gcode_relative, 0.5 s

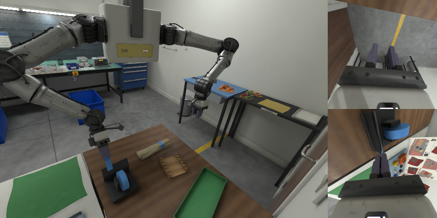R 416 -255 126, 60 11 -79, 78 14 61, 1. L 379 280 209, 0 0 -100, -99 -14 0, 25. Base. Camera 938 -286 644, -75 45 -48, 47 88 8

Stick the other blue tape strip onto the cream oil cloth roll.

T1 G91 G1 X32.4 Y5.6 Z11.5 A-1.9 B10.6 C-0.1 S0.0
